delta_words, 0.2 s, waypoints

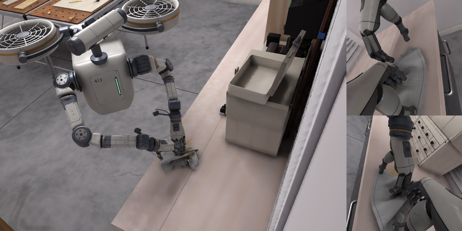R -127 1136 907, 6 100 3, 84 -6 54, 60, tips 15 10 124, 21 84 125, 4 85 125, -12 85 122, -28 87 110. L -90 1187 1003, 0 100 -7, -6 7 100, 60, tips 15 -10 125, 21 -84 125, 4 -84 125, -12 -85 122, -27 -87 109. Camera 1207, -6 69 72, 100 9 0

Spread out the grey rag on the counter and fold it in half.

R right 0 tipaway 0 open 1t500500500i500500500m500501500r500500500l500499500 L down 6 open 1t500500500i500501500m500500500r500500500l500500500
